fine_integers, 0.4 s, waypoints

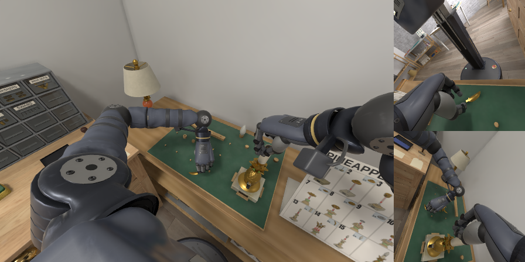R 389 55 322, 10 3 -99, 38 92 6, 0, tips 15 43 124, 24 50 125, 6 51 125, -10 42 61, -22 40 55. L 370 244 57, 0 0 -100, 75 66 0, 7, tips 15 -31 124, 16 -63 125, 6 -43 74, -10 -40 66, -21 -39 60. Base. Camera 113 51 613, 55 44 -71, 63 -78 0
38863,5526,32200,5894,29894,705,0,1490,4260,12398,2400,5039,12532,612,5081,12535,-971,4159,6062,-2173,4014,5503,37032,24374,5691,-12976,-28565,34,716,1489,-3085,12401,1575,-6262,12509,637,-4338,7407,-971,-4024,6608,-2130,-3918,5972,0,0,0

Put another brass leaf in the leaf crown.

33890,9446,27181,3275,29388,920,54,1496,4461,12246,2320,4840,12426,600,4885,12446,-976,4155,6005,-2153,4015,5515,37028,24361,5716,-12985,-28570,34,678,1557,-3115,12393,1566,-6245,12507,651,-4349,7471,-954,-4025,6657,-2063,-3917,5938,0,-1,0
